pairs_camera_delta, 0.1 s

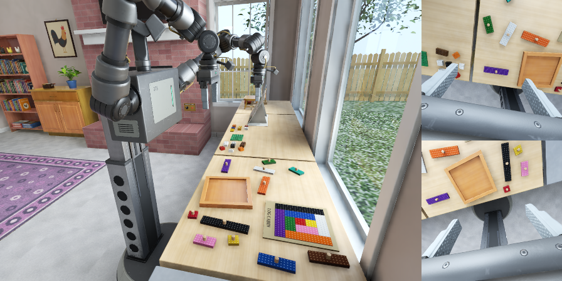R -1 -146 838, 4 93 37, -29 36 -89, 110. L 265 -242 1226, 4 93 37, -29 36 -89, 110. Base. Camera 1382, -4 -93 -37

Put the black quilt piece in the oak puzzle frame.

R: position x=+0 y=+0 z=-1 rotation rx=+0.1 ry=+0.0 rz=+0.0 | L: position x=+0 y=+0 z=-1 rotation rx=+0.1 ry=+0.0 rz=+0.0 | base forward=+0 left=+0 turn_left=+2.1
